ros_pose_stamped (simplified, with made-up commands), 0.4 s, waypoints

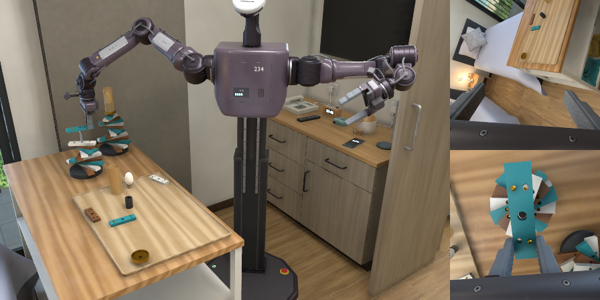R -4 -740 232, 3 -6 -100, -82 -57 2, 29. L 387 332 473, 20 -84 -50, -55 33 -77, 110. Base. Camera 1786 101 951, -91 -11 -41, -12 99 0
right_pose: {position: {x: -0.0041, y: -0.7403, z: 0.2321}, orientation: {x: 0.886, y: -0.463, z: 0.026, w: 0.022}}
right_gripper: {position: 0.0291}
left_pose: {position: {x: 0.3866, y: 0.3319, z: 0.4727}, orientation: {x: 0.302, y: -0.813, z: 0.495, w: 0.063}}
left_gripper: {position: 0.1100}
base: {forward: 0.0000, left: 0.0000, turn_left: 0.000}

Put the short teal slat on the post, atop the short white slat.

right_pose: {position: {x: -0.0042, y: -0.7392, z: 0.2221}, orientation: {x: 0.885, y: -0.462, z: 0.033, w: 0.036}}
right_gripper: {position: 0.0003}
left_pose: {position: {x: 0.3868, y: 0.3320, z: 0.4726}, orientation: {x: 0.302, y: -0.812, z: 0.495, w: 0.063}}
base: {forward: 0.0001, left: 0.0000, turn_left: 0.000}
